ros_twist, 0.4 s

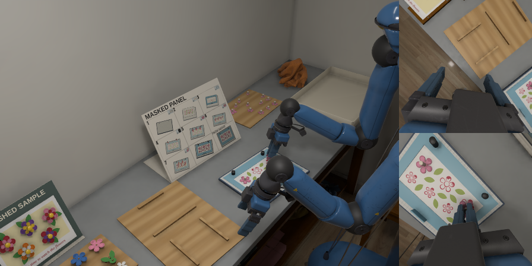R 446 -211 60, 25 7 -96, 25 -97 0, 9. L 547 263 182, 42 2 -91, 5 -100 0, 94. Base. Camera 536 1093 1107, 13 -80 -59, -99 -12 -4

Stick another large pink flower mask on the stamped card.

right_twist: {linear: {x: 0.000, y: -0.001, z: -0.053}, angular: {x: 0.00, y: 0.00, z: 0.00}}
right_gripper: {position: 0.000}
left_twist: {linear: {x: 0.000, y: 0.000, z: 0.000}, angular: {x: 0.00, y: 0.00, z: 0.00}}
left_gripper: {position: 0.094}
cmd_vel: {linear: {x: 0.000, y: 0.000}, angular: {z: 0.000}}
